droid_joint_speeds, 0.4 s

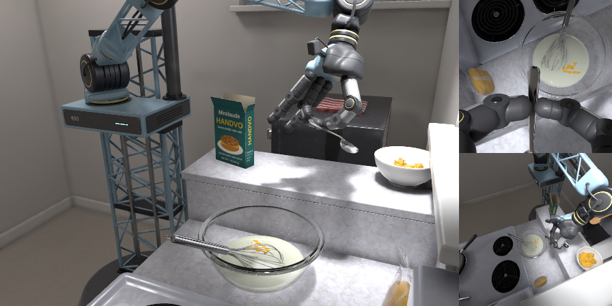R joints -63 53 37 58 -58 86 -143, 343 821 178, 49 -9 -87, -43 -89 -15, 2, tips 0 -16 158, 30 115 165, 0 9 160, -30 115 165. Torso joints 631. Camera 1116 969 416, -85 -40 -35, -41 91 -2

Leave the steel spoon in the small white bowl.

[-0.44, 0.31, -0.10, -0.67, -0.12, 0.16, -0.05, 1.00, 0.000, 0.000, 0.000, 0.000, 0.000, 0.000, 0.000, 0.000, 0.000, 0.000, 0.000, 0.000, 0.000]
